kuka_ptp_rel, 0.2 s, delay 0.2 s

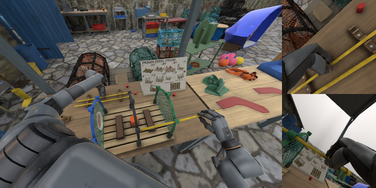R joints -21 48 -21 125 7 17 26, 481 -152 213, 67 57 -48, 38 30 88, 4, tips 17 34 123, 24 54 125, 6 55 125, -13 56 121. L joints 13 65 -21 74 64 -72 36, 483 560 27, -40 -30 -87, -69 -52 50, 5, tips 17 -34 124, 24 -55 124, 6 -55 124, -13 -54 121. Torso joints 704. Base. Camera 122 33 657, 61 28 -74, 42 -91 0

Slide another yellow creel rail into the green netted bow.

R: PTP_REL {A1 -0.18, A2 -0.06, A3 0.00, A4 0.16, A5 -0.07, A6 -0.03, A7 -0.08}
R: GRIP(0.0)
L: GRIP(0.0)
